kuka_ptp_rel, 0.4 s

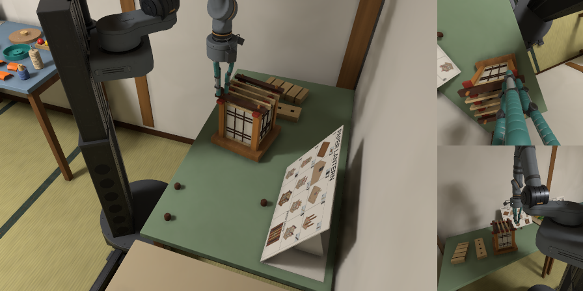R joints -18 64 23 141 -6 19 56, 380 -128 287, 0 0 -100, -96 27 0, 21. Torso joints 909. Base. Camera 115 -1141 999, 18 70 -69, 97 -24 0

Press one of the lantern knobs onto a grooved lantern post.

PTP_REL {A1 -11.92, A2 -6.78, A3 1.86, A4 -12.29, A5 -2.84, A6 12.22, A7 15.18}
GRIP(1.2)
SET_torso({t1 1.4})
